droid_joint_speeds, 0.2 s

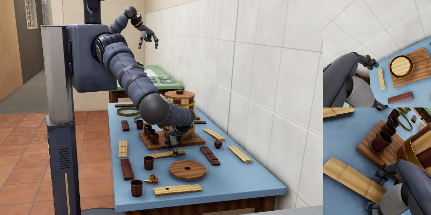R joints 13 64 -49 113 83 -47 -59, 332 -219 15, 0 0 -100, 8 100 0, 42, tips 15 18 124, 23 76 125, 6 75 125, -10 40 66, -21 39 60. L joints 52 70 -11 116 75 -102 29, 458 389 437, 0 0 -100, -100 1 0, 93, tips 15 8 124, 23 -98 126, 6 -102 125, -10 -40 66, -21 -39 60. Torso joints 731. Base. Camera -213 -1278 559, 40 87 -27, 91 -41 2

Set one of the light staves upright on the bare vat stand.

[-0.01, -0.03, -0.02, -0.05, -0.01, 0.02, -0.03, 0.64, 0.000, 0.005, 0.000, 0.000, -0.009, 0.000, 0.000, -0.012, 0.000, 0.000, 0.000, 0.000, 0.000, 0.000, 0.000, 0.12, -0.06, -0.26, 0.22, 0.05, 0.18, 0.18, 0.25, 0.000, -0.033, 0.002, 0.005, 0.029, 0.000, 0.000, 0.033, 0.000, 0.000, 0.000, 0.000, 0.000, 0.000, 0.000, 0.018, 0.000, 0.000, 0.00]
